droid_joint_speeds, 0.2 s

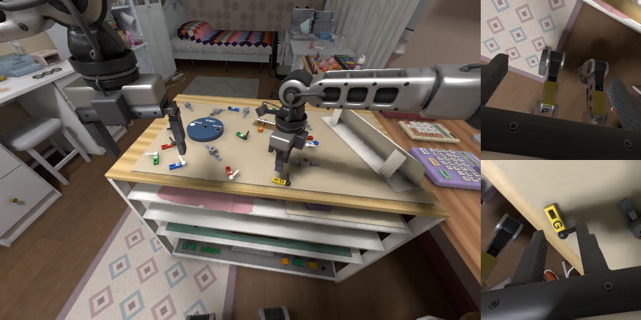R joints 97 35 -103 95 -85 82 6, 463 -150 83, -2 -2 -100, 80 -60 0, 33. L joints 110 42 -89 112 -71 97 -108, 378 142 229, 0 0 -100, 0 -100 0, 110. Torso joints 351. Base. Head -4 44. Camera 122 -6 438, 71 -5 -70, -8 -100 0

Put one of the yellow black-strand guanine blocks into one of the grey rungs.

[-0.09, 0.12, 0.01, 0.18, -0.10, -0.13, -0.68, 0.70, 0.00, 0.00, 0.00, 0.00, 0.00, 0.00, 0.00, 0.00, 0.000, 0.000, 0.000, 0.00, 0.00, 0.00]
